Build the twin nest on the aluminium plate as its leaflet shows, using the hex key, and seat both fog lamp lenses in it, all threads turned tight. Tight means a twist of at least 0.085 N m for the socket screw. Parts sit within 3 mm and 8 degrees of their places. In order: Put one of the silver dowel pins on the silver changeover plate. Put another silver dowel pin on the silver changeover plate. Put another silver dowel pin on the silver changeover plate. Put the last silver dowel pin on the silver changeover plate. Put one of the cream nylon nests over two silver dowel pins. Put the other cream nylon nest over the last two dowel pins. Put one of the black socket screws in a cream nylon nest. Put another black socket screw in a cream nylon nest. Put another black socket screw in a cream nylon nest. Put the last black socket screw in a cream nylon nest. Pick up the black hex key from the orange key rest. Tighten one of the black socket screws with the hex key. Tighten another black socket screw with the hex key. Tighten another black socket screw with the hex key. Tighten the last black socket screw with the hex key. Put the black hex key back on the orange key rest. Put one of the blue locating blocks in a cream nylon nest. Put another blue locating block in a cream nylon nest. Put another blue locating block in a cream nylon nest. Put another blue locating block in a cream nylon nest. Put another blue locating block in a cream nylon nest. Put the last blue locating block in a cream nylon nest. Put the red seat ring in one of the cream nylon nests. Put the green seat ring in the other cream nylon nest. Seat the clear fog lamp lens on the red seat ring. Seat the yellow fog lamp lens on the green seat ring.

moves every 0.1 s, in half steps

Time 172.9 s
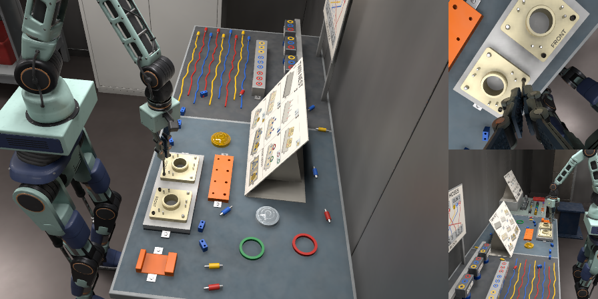C544 R467715464500600500432500427004e419576485

R498506499
R500508500
R500510500
R499510502500504500500
R498506504500526500500e502500496
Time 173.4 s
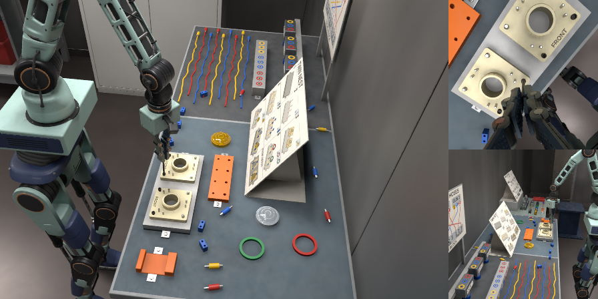C544 R467717464500600500431500428004e421576485

R495504504500554500500
R495504504500584500500
R497504505500604500500
R498504504500614500500
R500504504502618501500
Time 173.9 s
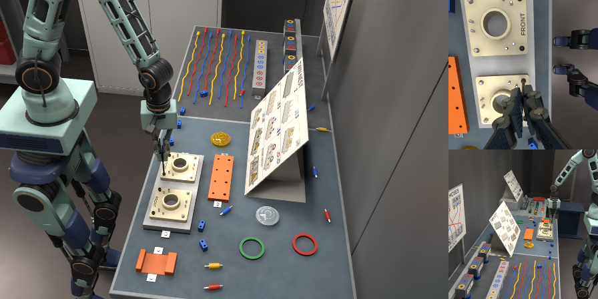C544 R467717464500600499400500498004e421576488

R501504503502616501500e513508530
R501504503500616500500
R501504503500618500500
R501504503501616498500e512510536
R501504503499616497500
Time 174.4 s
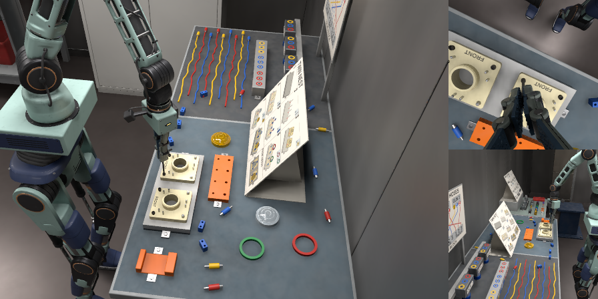C544 R467717464500600500451500587004e423579496

R503504504498618499500
R504504502500618500500
R503504499501618498500e518520546
R502504501499616497500
R502502501498618499500
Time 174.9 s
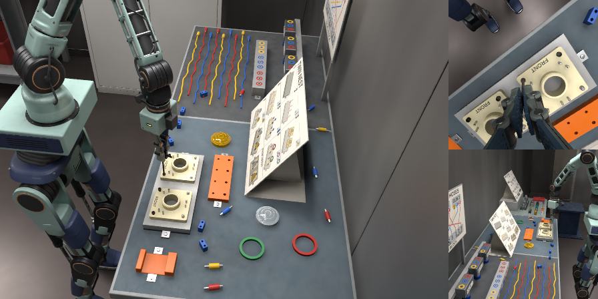C544 R466718465500600501555499584004e427583508

R504502502498618499500
R502502501498616499500e519536556
R502502501498616499500
R503502499498618499500
R502502501498618499500e518546554
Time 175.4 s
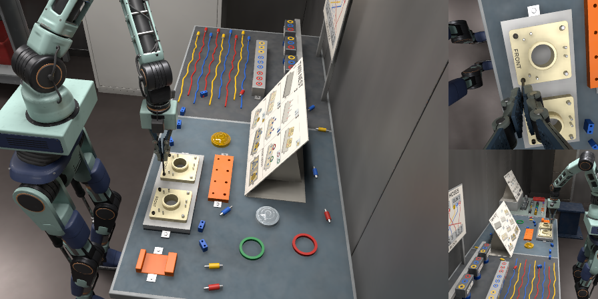C544 R467718465500600500600500490004e431592522

R502502501498618499500
R502502501498616499500
R502502501498614499500e517548544
R502502501500596500500
R502502501500570500500
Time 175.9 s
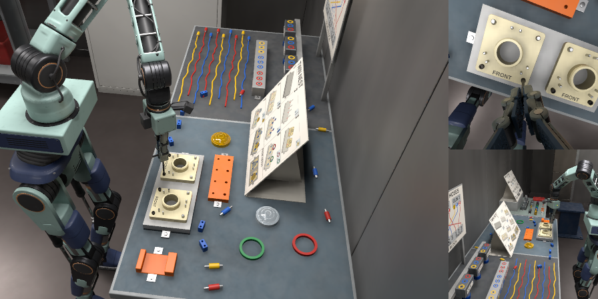C544 R467718464500600500542500409004e436603533

R502502501500538500500
hold
hold
hold
R502492501501496498500
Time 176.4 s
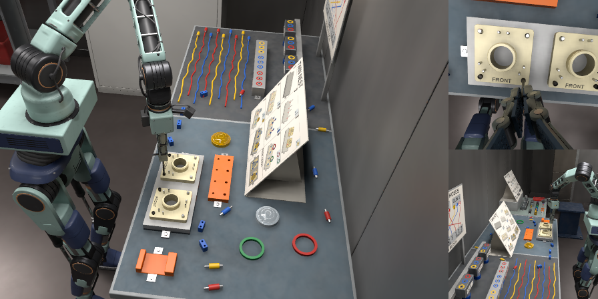C544 R467718464499600500526500403004e436605534

R502482501501486498500
R504484502500452500500e484478491
R499494502500416500500e484470480
R499500502500396500500
R498500499500386500500
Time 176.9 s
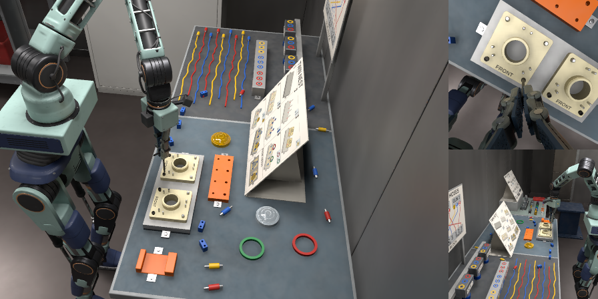C544 R467716465500600500573500432004e432598530

R498498499500382500500
R498500499499382502500e481458451
R500500500499382502500
R500500500502380501500e483464447
R498500499502382501500
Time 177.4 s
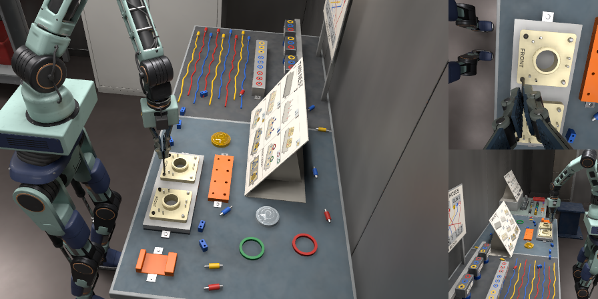C544 R467715465500600500593500536004e427586516

R498500499500382500500
R498500499500380500500
R498500499502380501500e488478452
R501500498502380501500
R500500500500382500500
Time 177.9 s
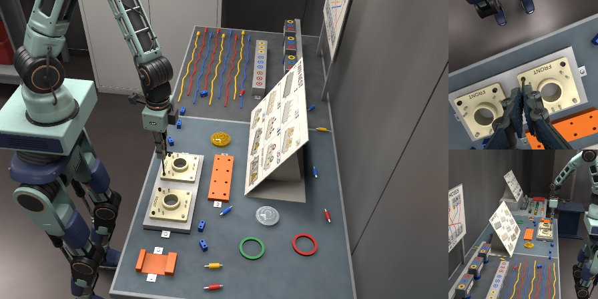C544 R467715465500600501509499600004e423579501

R501500498500382500500
R498500499500382500500e492492468
R501500498500380500500
R500500500500380500500
R501500498502382501500
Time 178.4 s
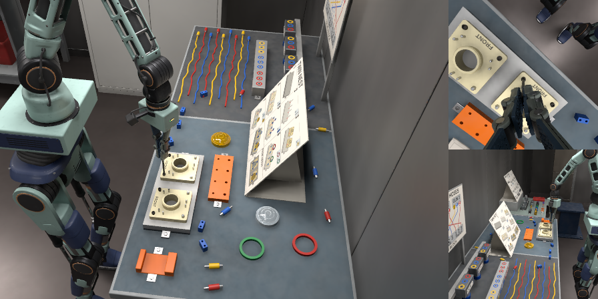C544 R467715464500600500414500552004e420576492

R501500498502380501500
R502500501500382500500e495498481
R501500503500382500500
R499500502500390500500
R500500500502404501500
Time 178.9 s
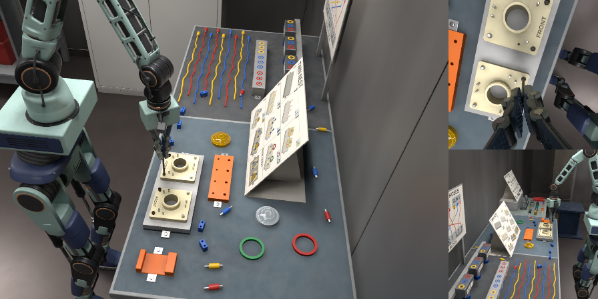C544 R467715464500600500415500448004e419575485

R500500500502440501500
hold
hold
R500500500500500500500
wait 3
R498502499
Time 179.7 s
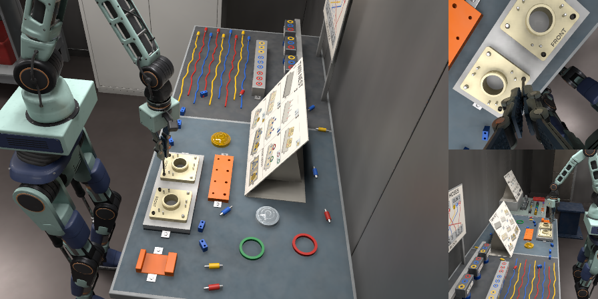C544 R467715464500600500432500427004e418575483

R498506499
R500508500
R500510500
R500510500500504500500
R500506500500526500500
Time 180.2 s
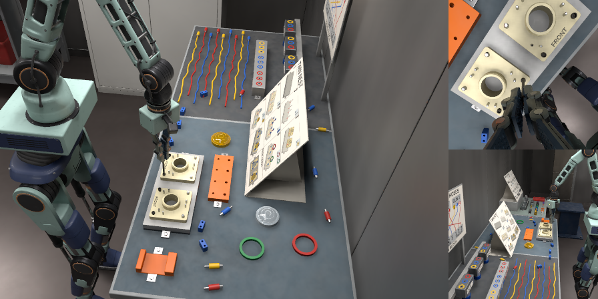C544 R467717464500600500431500428004e420576483

R500504500500554500500
R500504500498584499500e507504524
R499504502498606499500
R499504502498614499500
R500504500500614500500
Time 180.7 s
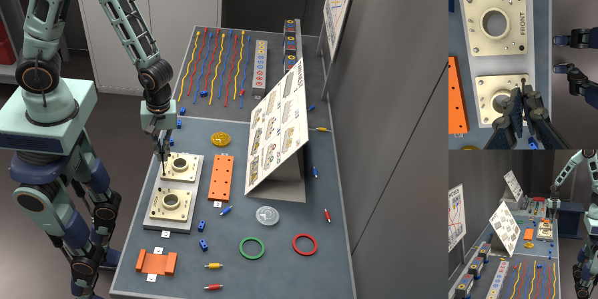C544 R467718464501600500400501498004e421577488

R500504500500616500500e514510533
R500504500500620500500
R501504503497618501500
R501504503499618502500
R502504501500618500500e515516543
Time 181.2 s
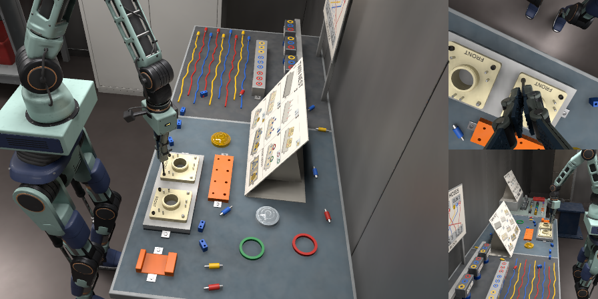C544 R467718464500600500452500588004e424579497

R502504501498616499500
R501504503498616499500
R502504501498616499500e517522548
R502504501500618500500
R504504502498618499500
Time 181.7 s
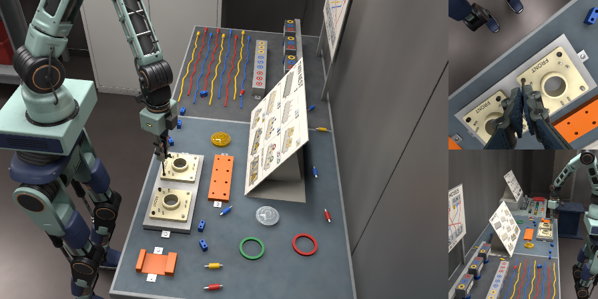C544 R466718465500600501555500583004e427584509

R504504502498618499500e519534556
R502504501498616499500
R504504502498616499500
R504504502498616499500e520544555
R504504502498616499500
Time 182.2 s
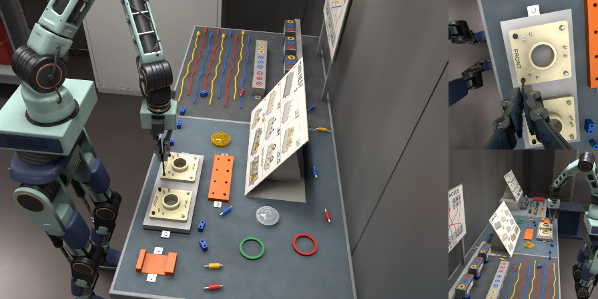C544 R467718465500600500599500489004e432593523

R504504502498618499500
R502504501498616499500e517548544
R502504501499614497500
R502504501498596499500e514542533
R504504502500572500500
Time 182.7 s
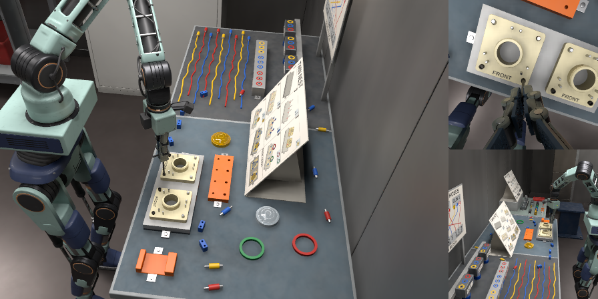C544 R467718464500600500542500409004e436604534

R502504501500538500500
R502504501
hold
hold
R502494501501498498500
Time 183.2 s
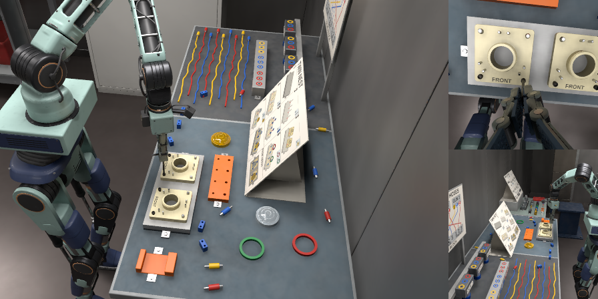C544 R467718464499600500527500404004e437606535

R502484501501488498500
R504482502500462500500
R501492503500432500500e485474485
R499500502500406500500e485466473
R498500499500390500500
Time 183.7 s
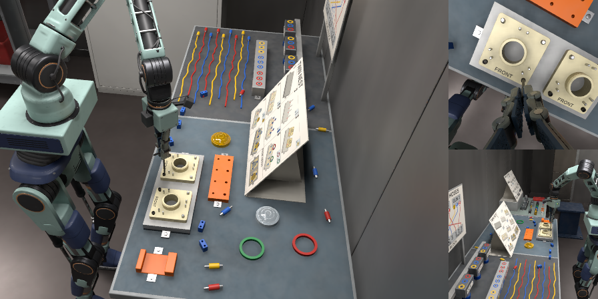C544 R467716465500600500568500426004e433600532

R498500499500384500500
R497500501502380501500e481454451
R499500502502382501500
R500500500500380500500
R498500499500380500500e481464448
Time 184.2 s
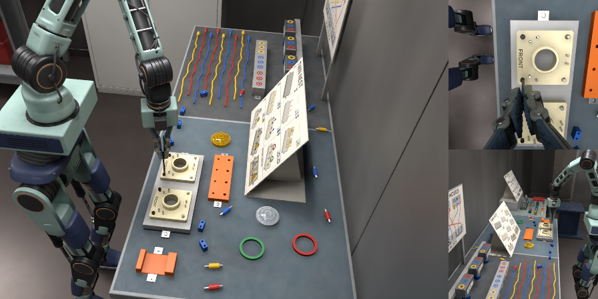C544 R467716465500600500596500529004e428587517

R496500498500382500500
R498500499499380502500
R499500497499382502500
R501500498502380501500e487480454
R501500498502382501500
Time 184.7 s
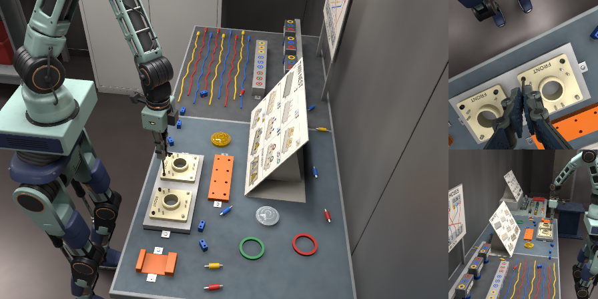C544 R466716465500600500516500599004e423580503

R498500499500382500500
R498500499500380500500
R500500500502380501500e493490467
R503500499502384501500
R501500498500398500500
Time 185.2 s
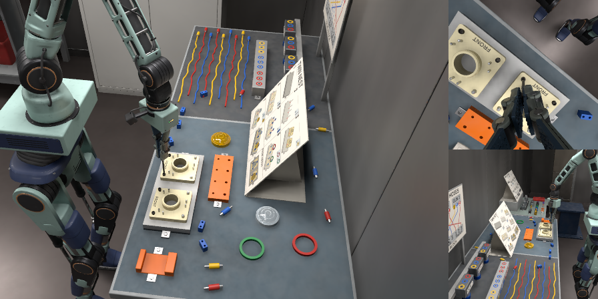C544 R467716464500600500418500558004e421577493

R501500498500420500500
R500500500500454500500
R500500500500484500500
hold
hold
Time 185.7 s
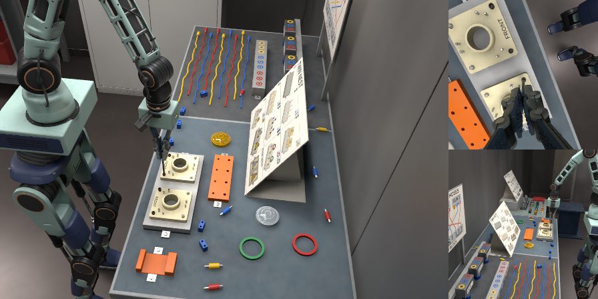C544 R467716464500600500403500522004e420576490

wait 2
R499502502
hold
R502504501
R502508501
R500510500
